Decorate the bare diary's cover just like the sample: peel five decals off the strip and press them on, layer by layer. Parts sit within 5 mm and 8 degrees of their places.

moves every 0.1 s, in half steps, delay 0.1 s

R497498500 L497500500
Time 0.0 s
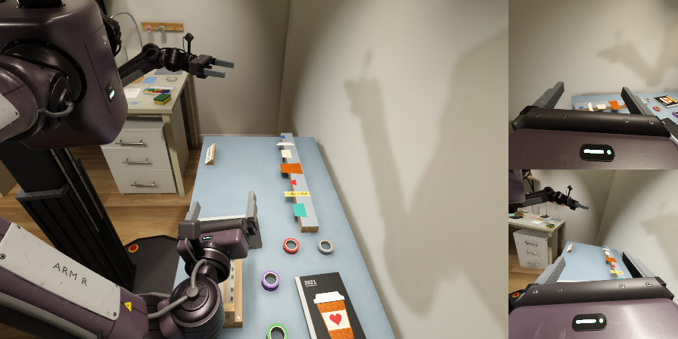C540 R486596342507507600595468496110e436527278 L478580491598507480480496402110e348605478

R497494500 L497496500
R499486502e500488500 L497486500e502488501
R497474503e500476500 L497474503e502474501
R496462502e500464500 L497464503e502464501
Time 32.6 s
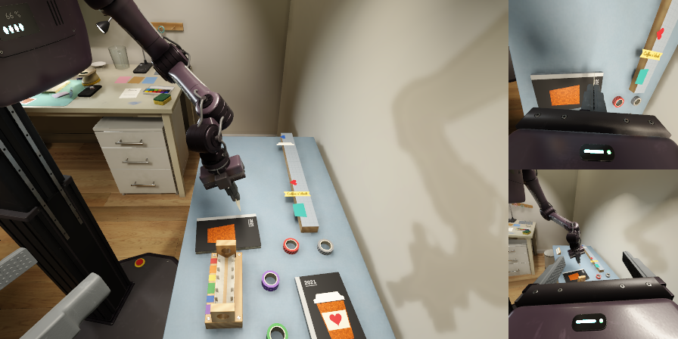C540 R458554281542507591587468462110e388485240 L488636376532595504594468511000e437565450

L471532438499498502500
L476526450
L482518465
L490508484
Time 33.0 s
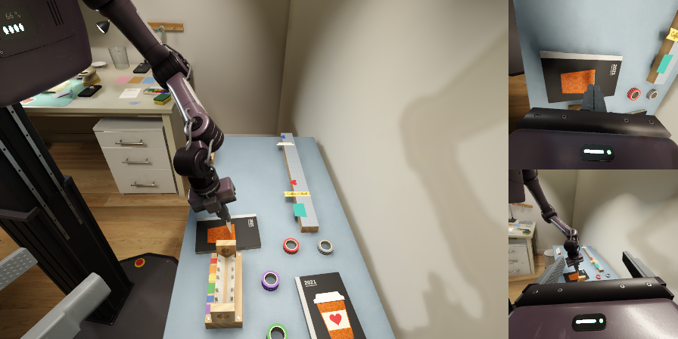C540 R458554280542507591587469462110e388485240 L484642364531595504594468512000e439567441

L494502495499500502500
hold
hold
hold
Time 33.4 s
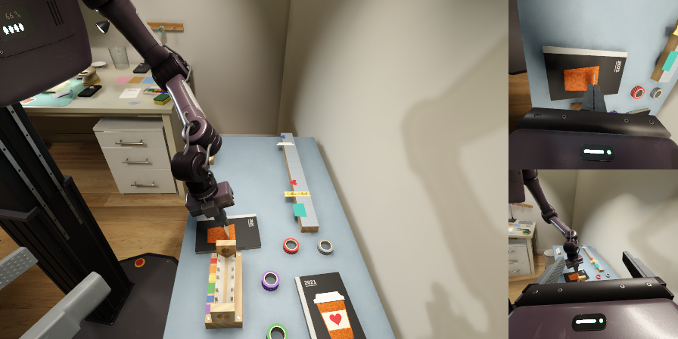C540 R458554281542507591587469462110e388485240 L483643363531595504594469512000e439567441

L497512503e514494496
L495526503
L492526504499498502500
L486520501499500504500
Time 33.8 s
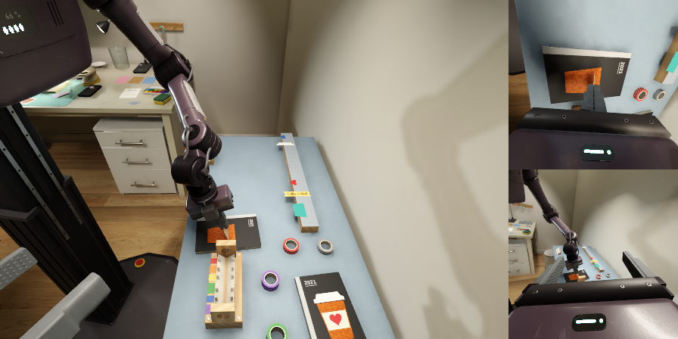C540 R458554280542507591587469462110e388485240 L482647364530595504594470513000e441566440

L483514499499500514500
L483514499496500525500
L487512500496500527500
L490512502496500527500
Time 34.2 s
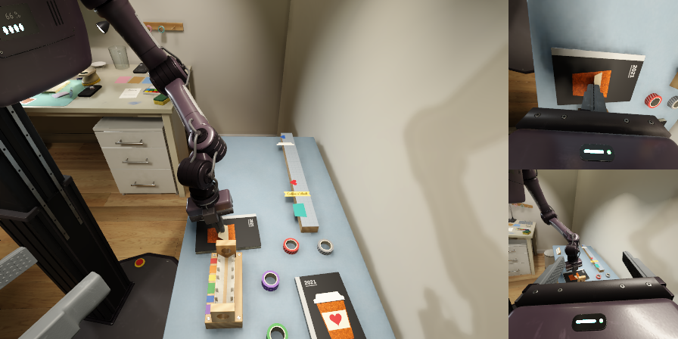C540 R458554281542507591587468462110e388485240 L479650363515599502598485513000e437569436

L493510502497500526500
L496508502498500519500
L497504500498500512500
hold
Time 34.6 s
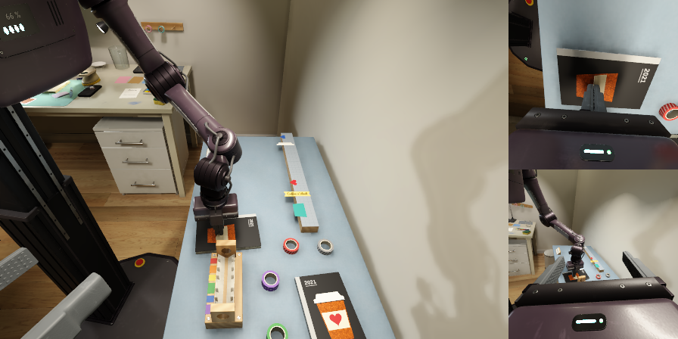C540 R458554281542507591587469462110e388485240 L479653363500600500599500514000e437570430

hold
hold
L500502503
L500504503500500500510
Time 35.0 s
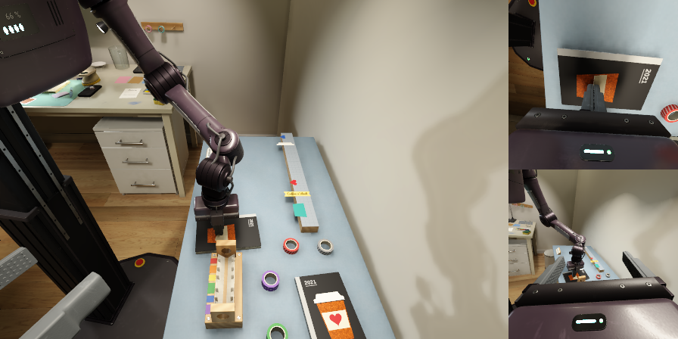C540 R458554281542507591587468462110e388485240 L478653363500600500599500513000e437570429

L497504503500500500507
L499506502
L499508502499500504500
L497508503497500510512
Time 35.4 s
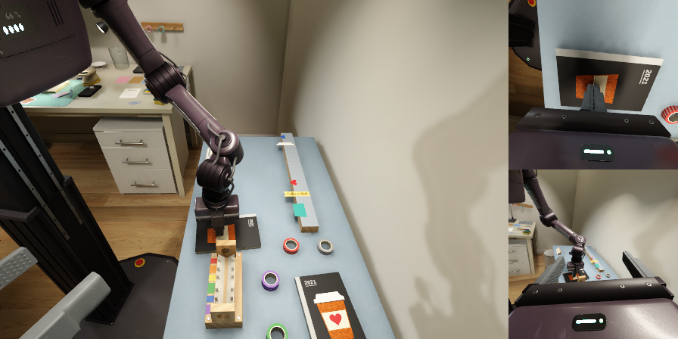C540 R458554281542507591587468462110e388485240 L478654363499600500599501513011e438570429

L496506502498500509500
L499508502501500506514
L496506502
L497506503
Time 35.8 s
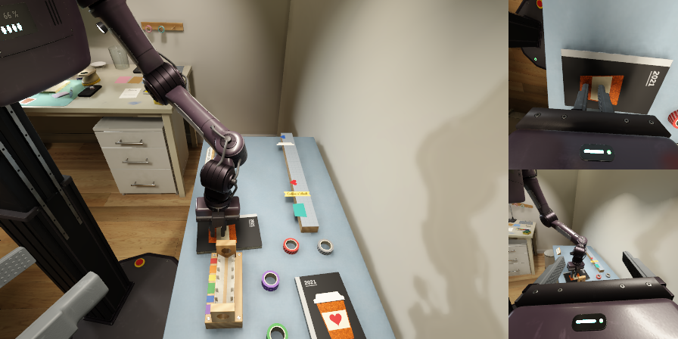C540 R458554281542507591587468462110e388485240 L477654363494600499599506513018e438570426

L495506503
hold
hold
L495506503499500502500
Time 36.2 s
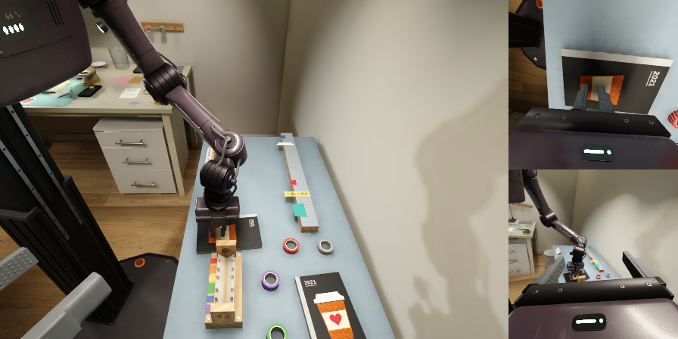C540 R458554281542507591587468462110e388485240 L477654363494600499599506513019e438570427

hold
hold
L496496502500500500490
L497488500
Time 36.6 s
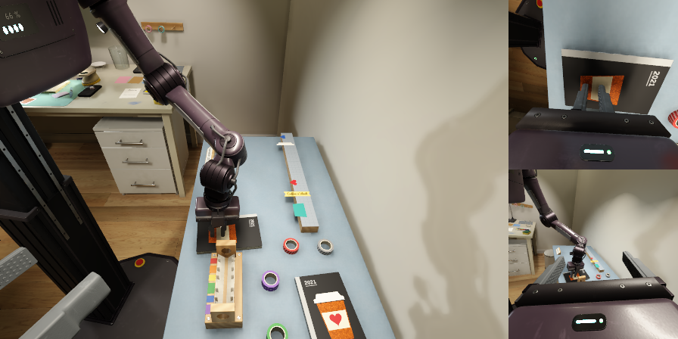C540 R458554281542507591587469462110e388485240 L477654363494600499599506513019e438570427

L508488493501500496500
L516494487501500493500
L517498485500500490500
L512500489
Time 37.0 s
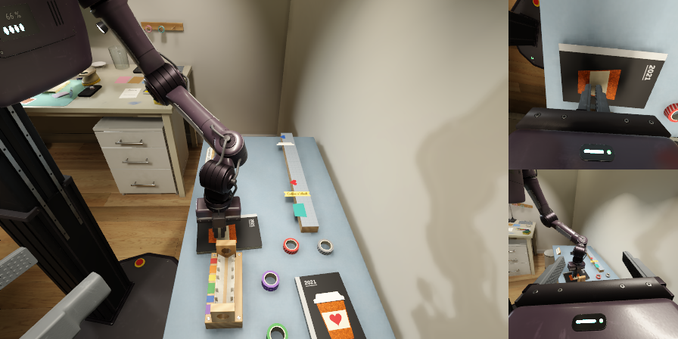C540 R458554281542507591587468462110e388485240 L480652360499600500599501513008e439570426

L505508497501500496500
L502516501
L499520502
L499522502
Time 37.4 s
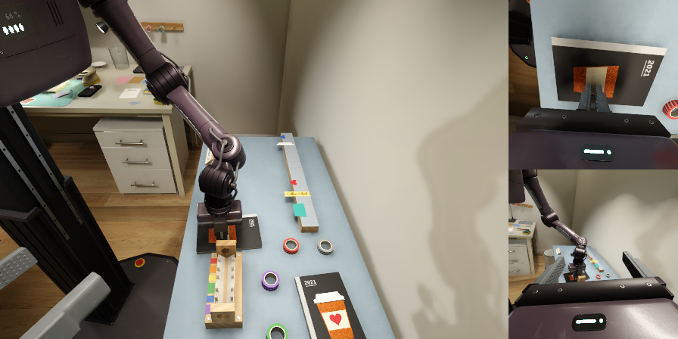C540 R458554281542507591587468462110e388485240 L481654359501600500599499513008e440569425

L499524502
L499522502
L499508502
L499494504
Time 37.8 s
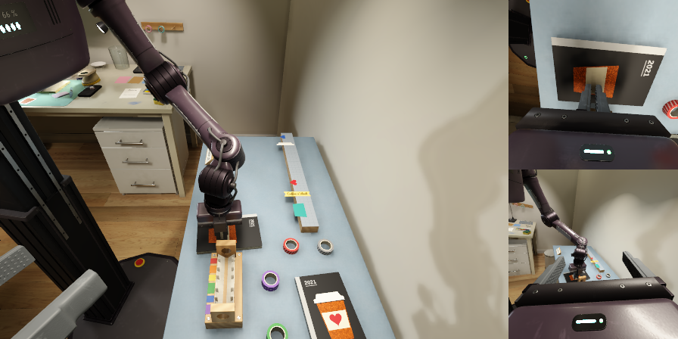C540 R458554281542507591587468462110e388486239 L481654359500600501599500513008e440569425

L503488518
L503488531
L499500527
L496514512
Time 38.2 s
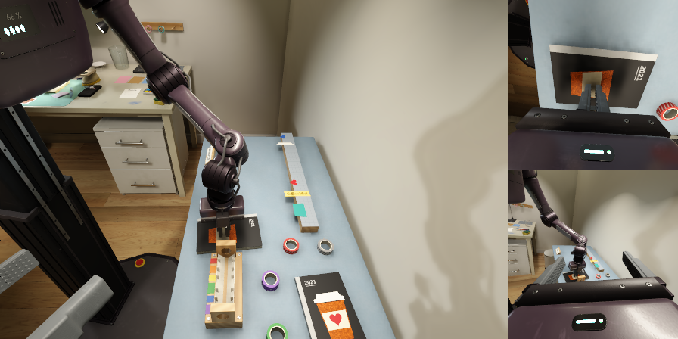C540 R458554281542507591587469462110e388485240 L482653363500600500599500513008e439570428

L499522502
L501522498
L500524500
L500522500
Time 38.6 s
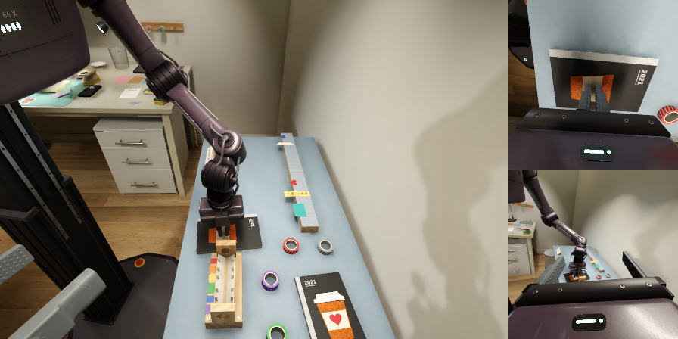C540 R457554281542507591587468462110e388486240 L482654364501600500599499513008e440569428

L500508500
L497494503
L492488514
L485490529
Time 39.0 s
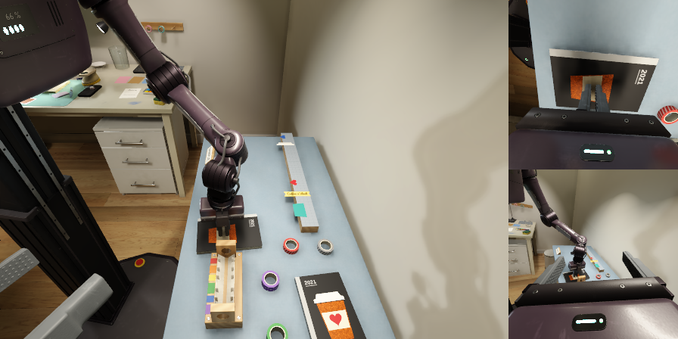C540 R459555280542507591587469462110e388485240 L481653364500600501599500513008e439570429

L486500524
L491512511
L497520500
L501522498
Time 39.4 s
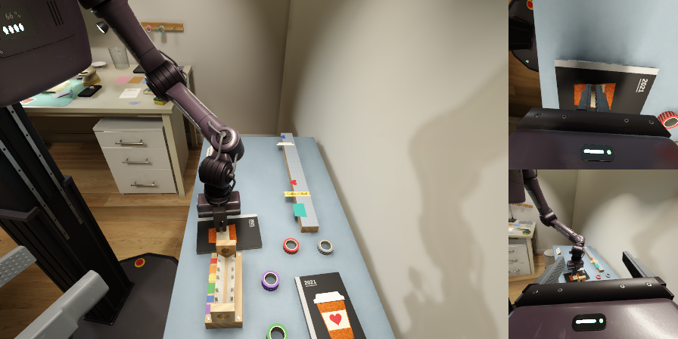C540 R457554281542507591587468462110e388485240 L479654367501600500599499513008e437570432

L500524500
hold
hold
hold
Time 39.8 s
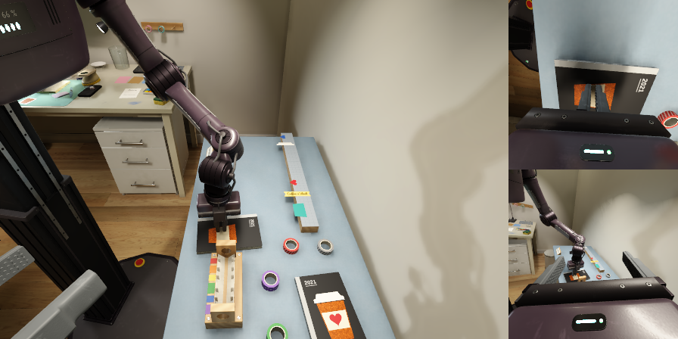C540 R457554281542507591587468462110e388486239 L479654367501600500599499513008e438570432

L502506501
L502486501
L505464507499500494500
L510446516499500489500
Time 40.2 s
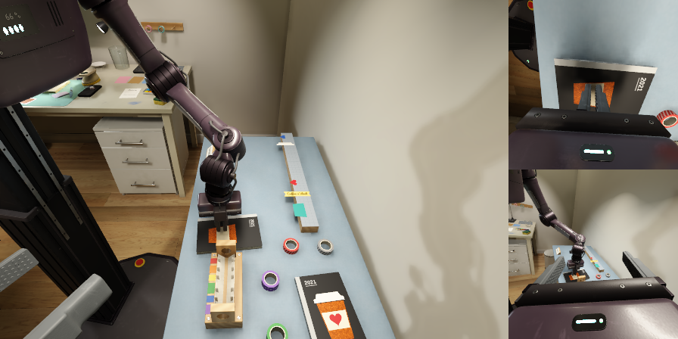C540 R459555280542507591587469462110e388485240 L481651367501600500599499513008e437570433

L522440533502502478500
L535438546502502468500
L544442554503502464500
L553450556503504464506
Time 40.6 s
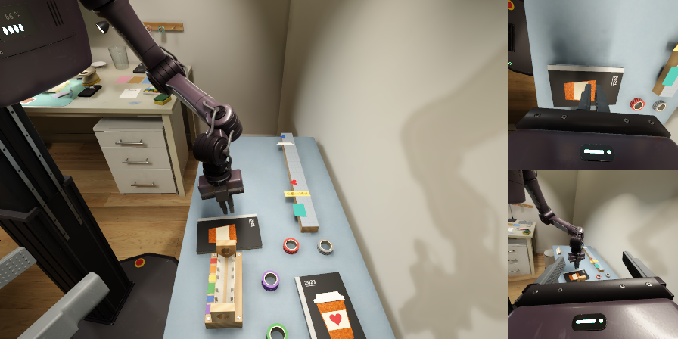C540 R458554281542507591587468462110e388485240 L488638376523597502597477512008e436568446

L558464555503504464500
L560478559503504464500
L564490564502504463500
L568498568502502463500
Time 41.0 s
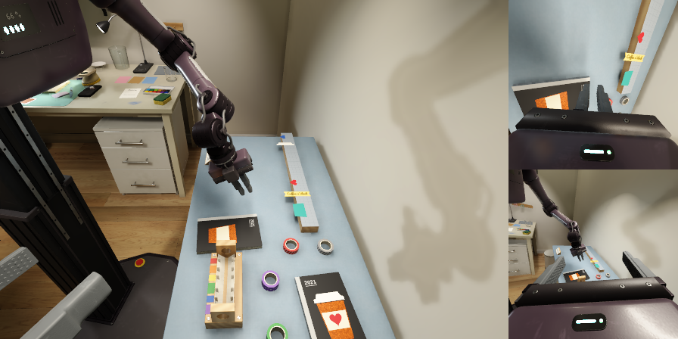C540 R458554281542507591587469462110e388485240 L501632389548588503587452508014e443553464

L572506571502502463500
L573514569502502463500
L568522565502502466500
L562530557501504470500
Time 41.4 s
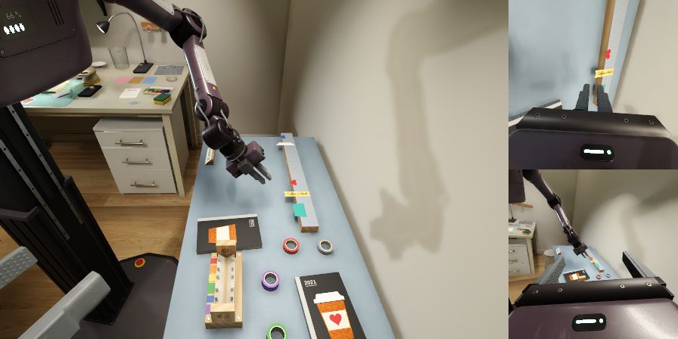C540 R458554281542507591587469462110e388485240 L517635404569572504572431505014e450543469

L555538552500504474500
L551540549502502478500e512518469
L537534537501500483500e510518469
L525524523500500487500
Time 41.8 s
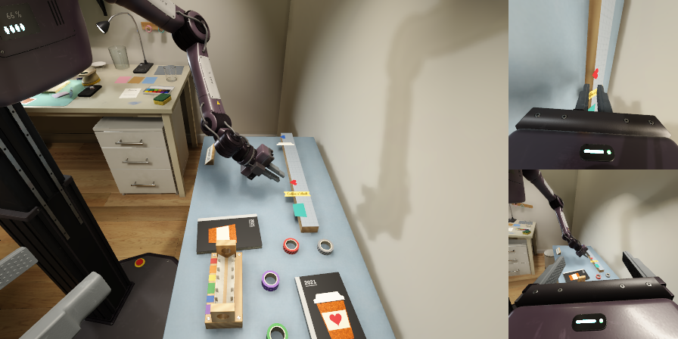C540 R458554281542507591587468462110e388485240 L528643414580560504559420503014e452546464

L513514513
L503504505500500497500
hold
hold
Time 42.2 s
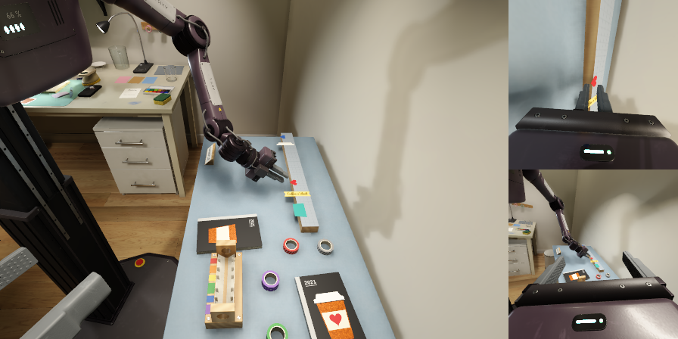C540 R458554281542507591587468462110e388485240 L530645415582557504557418503014e452547462

hold
L507514503
L517526504
L523524500
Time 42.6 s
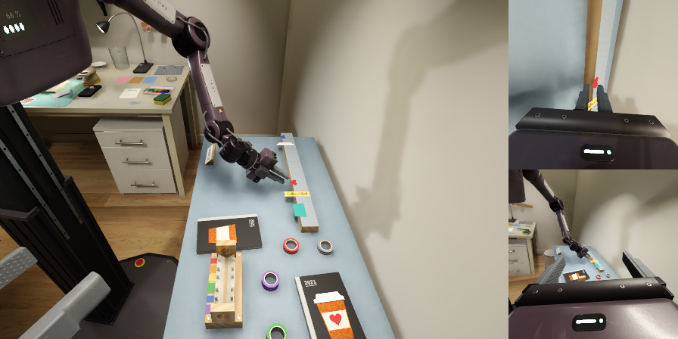C540 R458554281542507591587468462110e388485240 L532648416582557504557418503014e452549460

L523514500502500501500
L519504502
L513494503
L506488502
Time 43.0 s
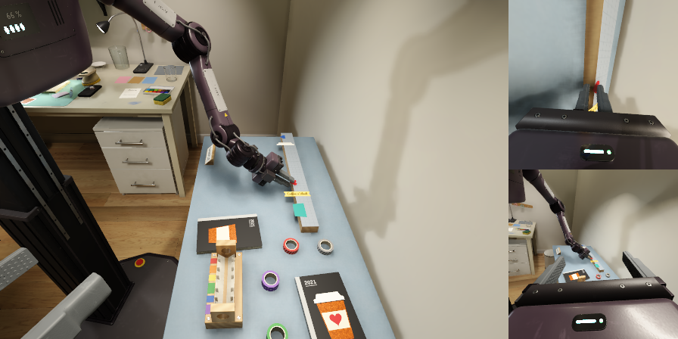C540 R458554281542507591587469462110e388485240 L536650416582557504557418502014e453550457

L503484503
L503482503
L502484501
L500490503
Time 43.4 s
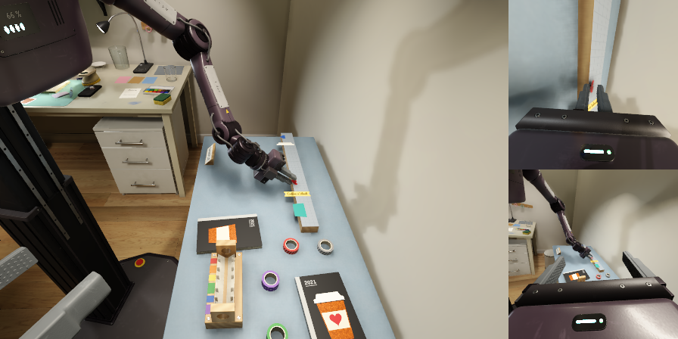C540 R458554281542507591587468462110e388485240 L537647416582557504557418502014e453549458

hold
L499500502
L499500502500502500486
hold
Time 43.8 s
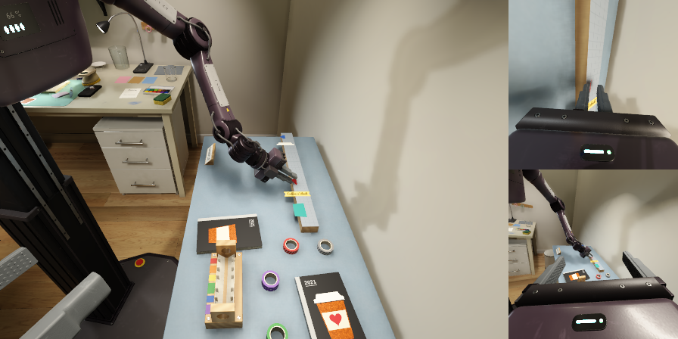C540 R458554281542507591587468462110e388485240 L538646416582557504557418502014e453548459

hold
hold
hold
hold
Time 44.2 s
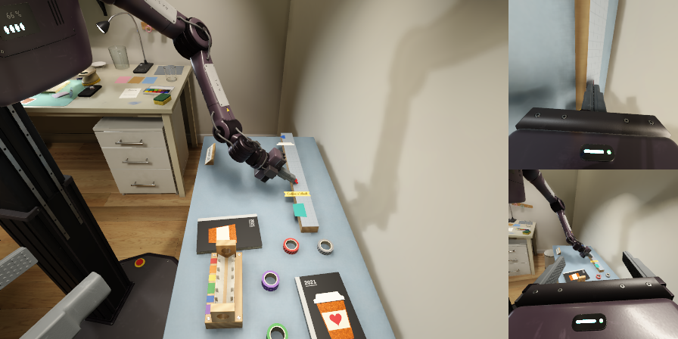C540 R458554281542507591587468462110e388485240 L537646416582557503557418502000e453548459

L499498502499500502500
L499488502498500506500
L499476502499498514500
L492464504498498522500
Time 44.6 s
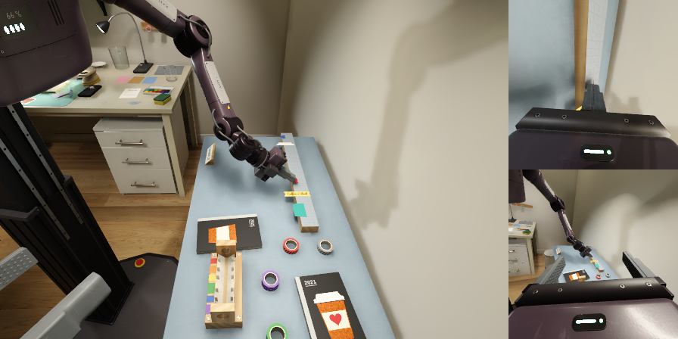C540 R458554281542507591587469462110e388485240 L537644416578562503562422503000e453546462

L483456502499500527500
L477454502499500530500
L474452500498500532500e501466527
L474450500499500533500
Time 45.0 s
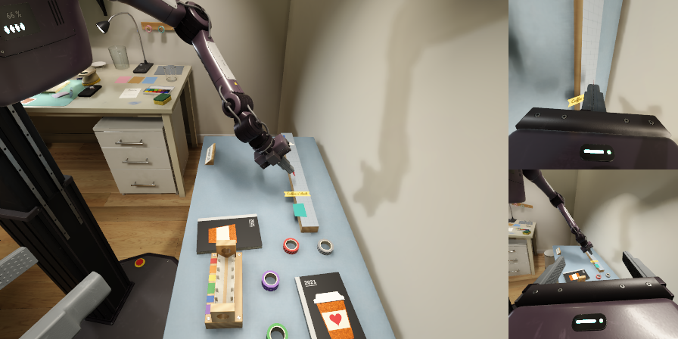C540 R458554281542507591587468462110e388485240 L533634416563577503577437504000e452538471

L474452500500500531500
L476460501499500527500
L480470502498500522500
L487482503500500513500
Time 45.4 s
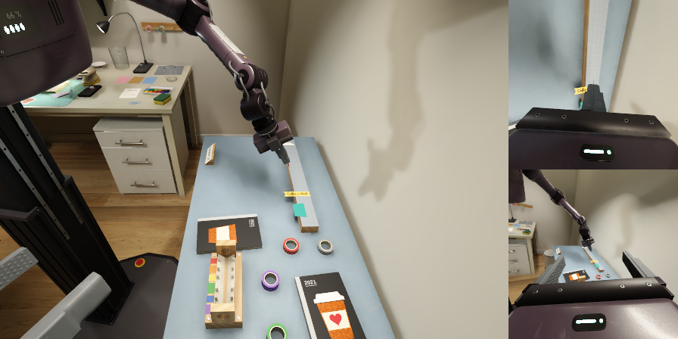C540 R458554281542507591587468462110e388485240 L528625415547588502588453504000e453534472

hold
hold
hold
hold
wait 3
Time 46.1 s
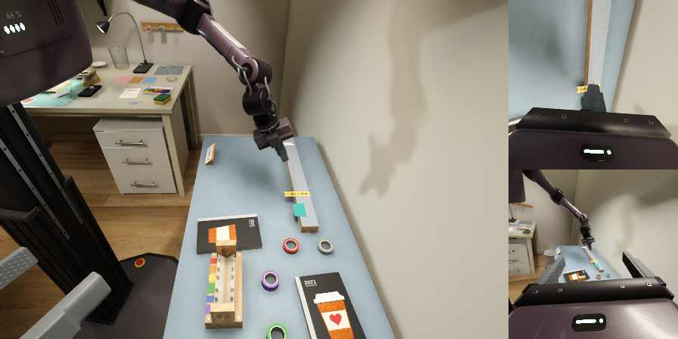C540 R458554281542507591587468462110e388485240 L528625415545589502589455503000e454534472

hold
L483504486
L465508467500498497500
L449510449499496494500
L439512435501496493500
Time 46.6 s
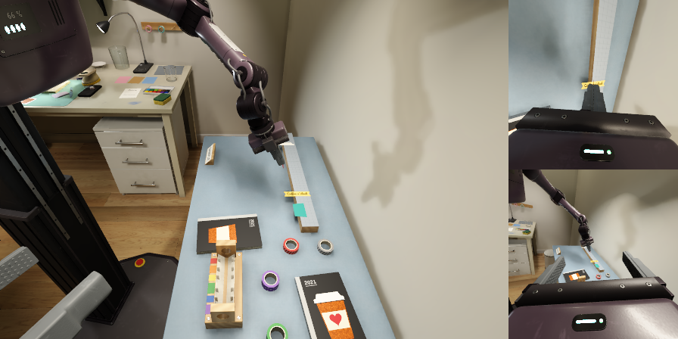C540 R458554281542507591587468462110e388485240 L522626409547588503588453505000e453536471

L433514428501496493500
L432516425499496494500e508532465
L429516425499496494500e507534459
L431516426501496493500e505536455
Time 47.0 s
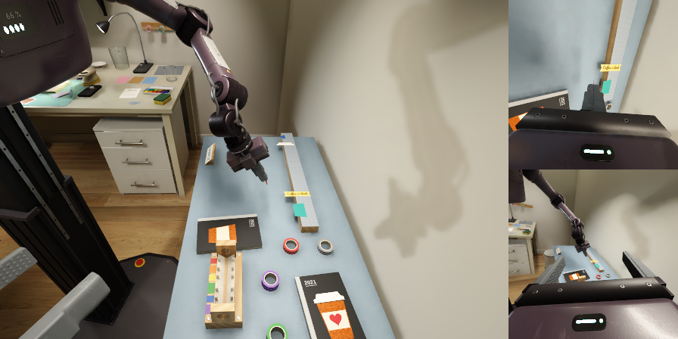C540 R458554281542507591587469462110e388485240 L507630392551586504586449507000e454543464

L431520429501496493500e505538450
L433522430499496494500e506536445
L436528436499498494500
L444534442501498496500
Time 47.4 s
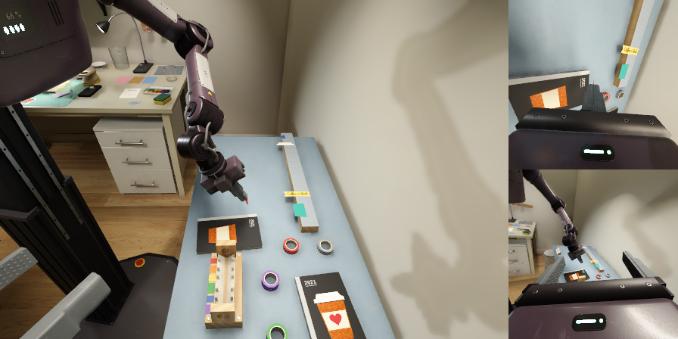C540 R458554281542507591587468462110e388485240 L493635376555583506583445510000e455551452

L450540447501498496500
L452542451500498497500
L463534463500498497500
L473524476
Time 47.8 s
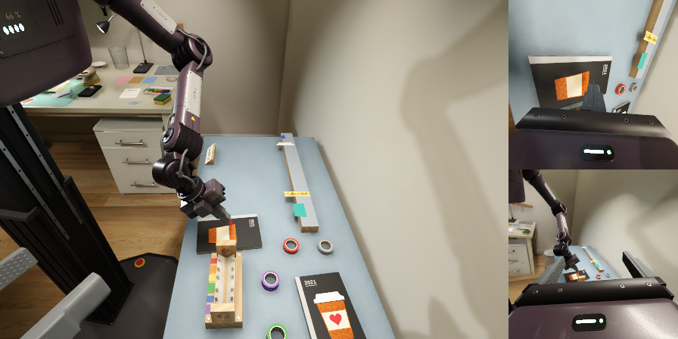C540 R458554280542507591587468462110e388485240 L483644365557582508581443511000e455556440

L486514489
L494506498
L497500500
hold
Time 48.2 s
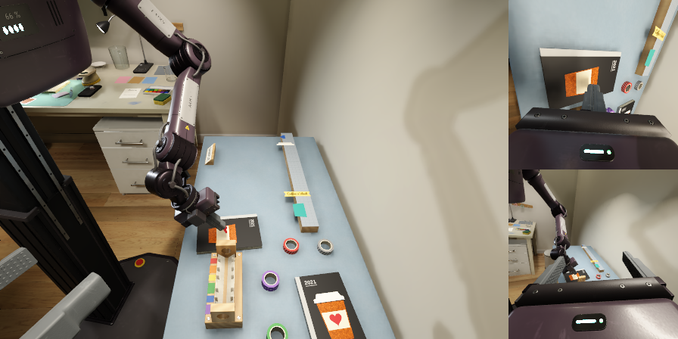C540 R458554281542507591587468462110e388485240 L481646363557582508581443511000e455557437

hold
hold
L497512503
L497524503
L499522502497498503500
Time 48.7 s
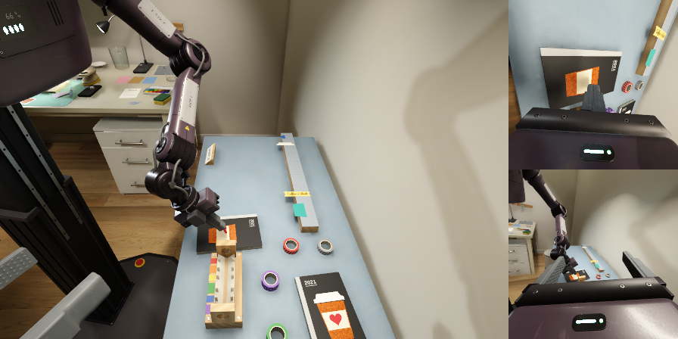C540 R458554281542507591587468462110e388485240 L481648363557582508581443511000e455557436

L497514503498498509500
L493510502497500516500
L492508501497502523500
L490510502495502529500
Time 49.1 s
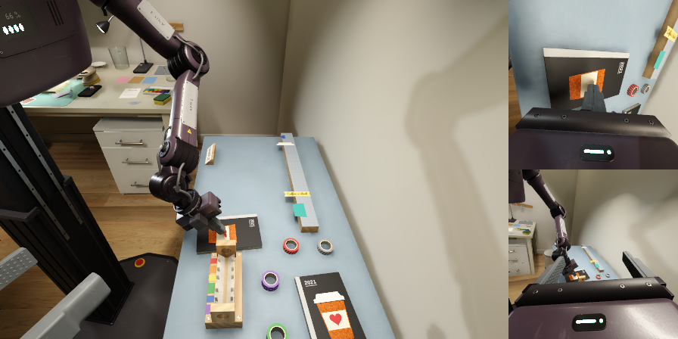C540 R458554281542507591587468462110e388485240 L481650363550586507585450512000e452560438

L490512502496500530500
L490514502496500530500
L489516504496502530500e482516488
L489516504496502527500
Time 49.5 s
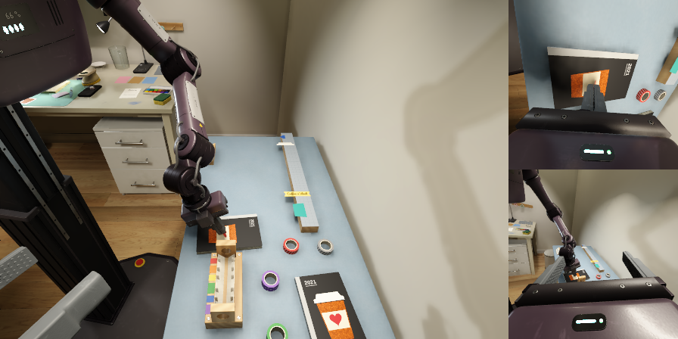C540 R458554281542507591587468462110e388485240 L480651363532595504594468514001e446564438

L492514504497500526509
L492514504499500517509
L492512504498500509509
L495510503499500504509
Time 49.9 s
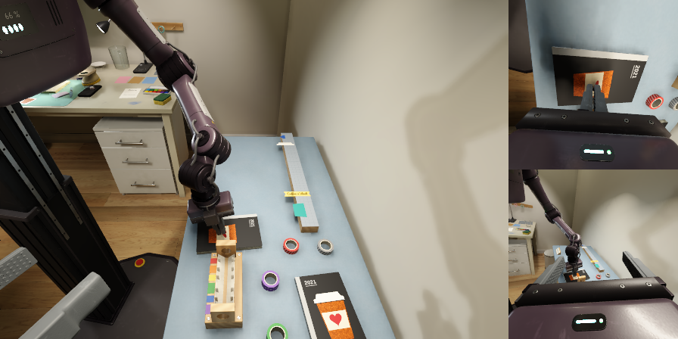C540 R458554281542507591587468462110e388485240 L479652363518598502597481514005e445565436

L499504504500500503509
hold
L499504504500502500509
hold
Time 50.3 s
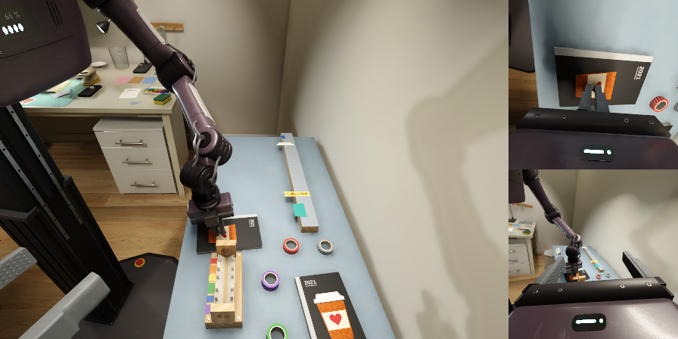C540 R458554281542507591587468462110e388485240 L479652363517599502598483514006e445565436

hold
L501502506500500500510
L501502506500500500504
L500500503
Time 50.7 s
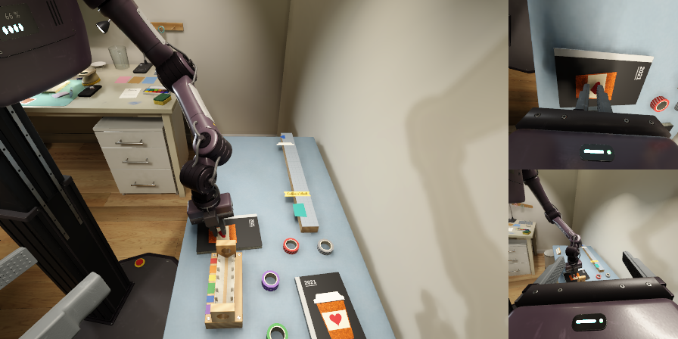C540 R458554281542507591587469462110e388485240 L479653363517599502598483513017e445565436

hold
L499498502
hold
hold
